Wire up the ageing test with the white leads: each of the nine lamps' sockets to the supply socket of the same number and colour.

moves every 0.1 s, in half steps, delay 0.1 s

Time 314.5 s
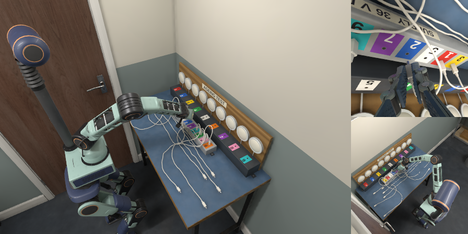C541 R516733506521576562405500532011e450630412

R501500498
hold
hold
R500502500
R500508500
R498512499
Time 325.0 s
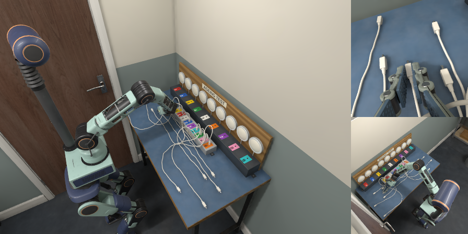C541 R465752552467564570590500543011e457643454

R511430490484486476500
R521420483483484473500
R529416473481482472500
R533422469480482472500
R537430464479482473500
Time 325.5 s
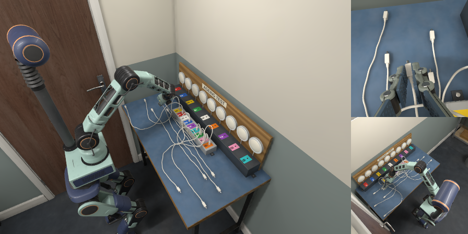C541 R470732547475580554582487556011e441625458

R542432459481482472500
R543440455481482472500
R544446454481484472500
R549456451481484472500
R551462448481482472500
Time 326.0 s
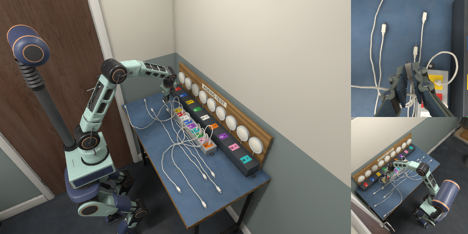C541 R481715535491593536567479571011e428615458

R552468446481482472500
R550476445481484472500
R552482446481484472500
R552486444480484472500
R553492447482482471500
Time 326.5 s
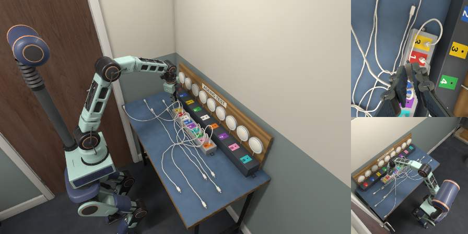C541 R495708520511598519549478584011e422611456

R553498447482482471500
R554506445481484472500
R556510446480484472500
R557520453482484471500
R557534455481486468500
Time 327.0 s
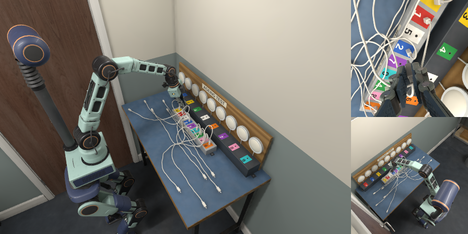C541 R508709507531595507531483594011e420610456

R549552462481486468500
R537564475480486470500
R522572485482486471500e489524561
R508568492482486471500e475528578
R497554497487490479500e469528576
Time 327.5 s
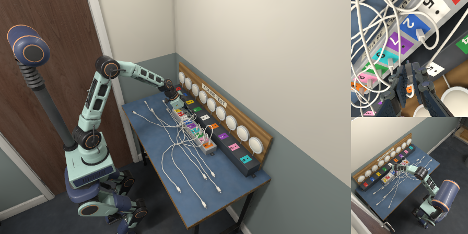C541 R519725500557582498511495599011e419614465

R496534500492494488500e475524559
R497518501e487514529
Re496506509
R498502499500500500500
hold
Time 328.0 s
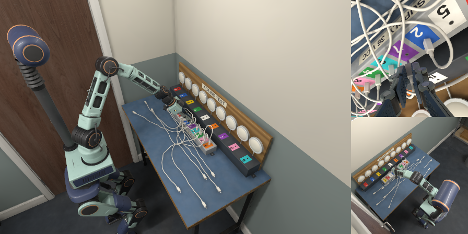C541 R519732500563578496506500600011e414619478

hold
hold
R500504500
R501510503
R501512503
R499512502
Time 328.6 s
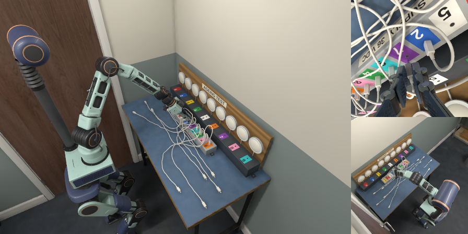C541 R519733500563577496506500600011e414619479

R500510500
R500512500
R500512500
R500512500
R498512499
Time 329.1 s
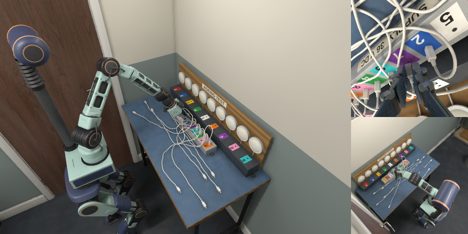C541 R519735500563577496506500600011e415621481

R498516499
R497520501
R497522501
R496524500
R496528500
